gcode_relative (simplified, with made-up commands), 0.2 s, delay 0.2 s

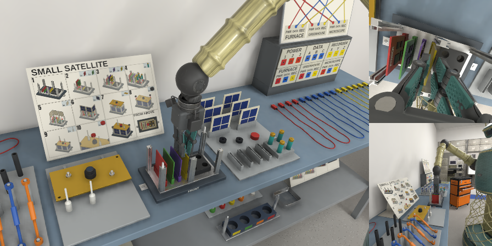R 697 -42 922, 1 0 -100, -46 -89 -1, 14. Camera 333 580 1518, 42 -70 -57, -82 -56 9

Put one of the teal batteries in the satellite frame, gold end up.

G91 G1 X-20.9 Y-39.8 Z5.9 A0.0 B0.3 C1.2 S13.5
